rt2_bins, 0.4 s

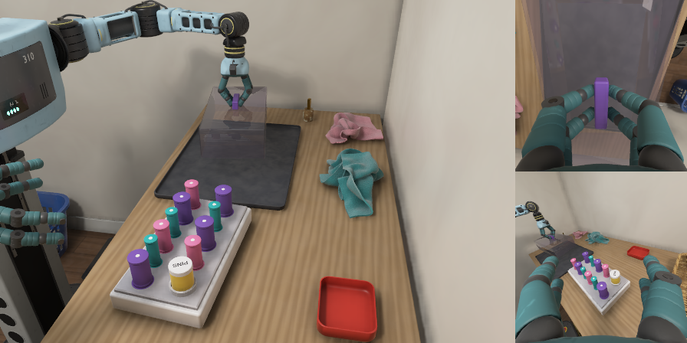R 425 -318 324, 60 76 -26, 74 -65 -16, 112, tips 19 -66 131, 19 66 131, -19 66 131, -19 -66 131. L 477 421 188, 2 -8 -100, -97 -23 0, 11, tips 19 14 129, 19 -14 130, -19 -14 130, -19 14 130. Base. Camera 864 -713 682, -23 82 -53, 96 27 -1

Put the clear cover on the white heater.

0 128 128 128 128 128 128 0 128 128 128 128 128 128 128 128 128 128 128 128 135 59 152 129 128 121 255 128 128 128 128 128 128 128 128 128 128 128 128 128 128 128
